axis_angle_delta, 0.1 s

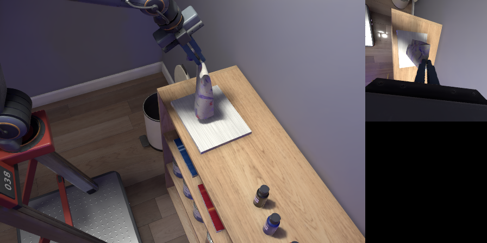R 624 -97 1239, 47 -1 -88, 88 0 47, 7. Camera 290 -783 1914, 23 57 -79, 93 -38 0

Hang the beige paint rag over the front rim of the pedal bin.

position: -0.1 5.8 0.0; rotation: 0.86 0.09 0.51 0.4; gripper: 0.5
